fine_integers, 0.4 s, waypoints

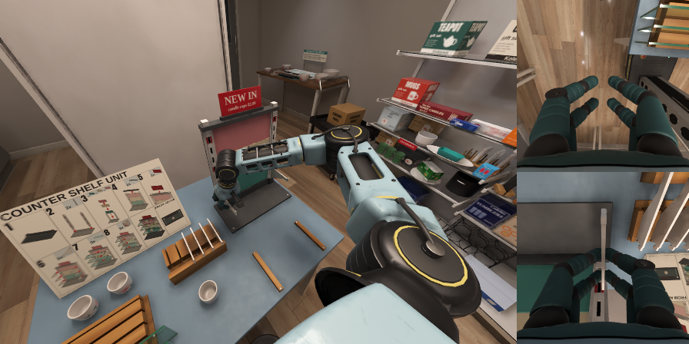R 524 -239 875, 26 -1 -97, 5 100 0, 0, tips 19 -6 130, 19 7 130, -19 7 131, -19 -7 130. L 204 499 984, 0 0 -100, 0 -100 0, 12, tips 19 15 131, 19 -14 131, -19 -14 131, -19 14 131. Base. Head -40 40. Camera 117 -55 1386, 59 -49 -64, -64 -77 0
52369,-23854,87492,762,28825,-39,0,1882,-608,12987,1857,747,13048,-1857,703,13054,-1857,-660,13039,20445,49947,98370,31389,59,-48,1226,1857,1452,13124,1857,-1393,13112,-1857,-1394,13112,-1857,1424,13110,0,0,0,-6973,6976

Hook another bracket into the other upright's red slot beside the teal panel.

52572,-24546,86292,853,28787,-92,96,1878,1381,11772,1857,-2370,10879,-1857,-2389,10959,-1857,2350,10894,20459,50019,98337,31370,-63,-122,1263,1857,1439,13130,1857,-1394,13125,-1857,-1395,13124,-1857,1460,13122,-8,-10,-3,-6973,6976
